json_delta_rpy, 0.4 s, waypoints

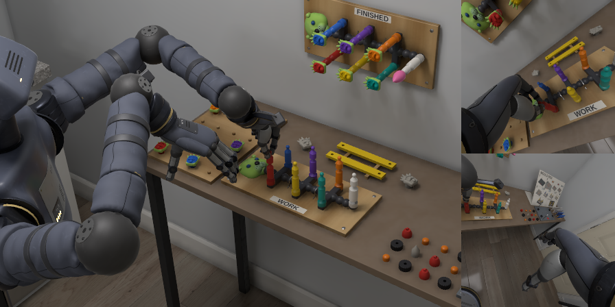R 433 -88 324, 0 0 -100, 100 0 0, 96, tips 15 -12 123, 21 106 124, 4 106 125, -13 107 122, -28 104 102. L 588 244 119, 0 0 -100, -61 -79 0, 0, tips 15 -38 124, 16 -55 125, 6 -44 72, -10 -40 64, -21 -39 57. Base. Camera 485 -1261 1205, 1 81 -58, 100 -5 -7

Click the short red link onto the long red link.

{"right": {"position": {"x": -0.1, "y": 0.1, "z": 0.0}}, "left": {"position": {"x": -0.5, "y": 2.2, "z": -23.7}, "rotation": {"roll": 0.2, "pitch": 1.2, "yaw": 0.0}, "thumb": {"thumb_x": 2.0, "thumb_y": -15.0, "thumb_z": -5.0}, "index": {"index_x": 2.9, "index_y": 15.1, "index_z": -6.4}, "middle": {"middle_x": 0.0, "middle_y": -0.1, "middle_z": -4.6}, "ring": {"ring_x": 0.1, "ring_y": 0.0, "ring_z": -4.4}, "little": {"little_x": 1.0, "little_y": -1.0, "little_z": -3.0}}}
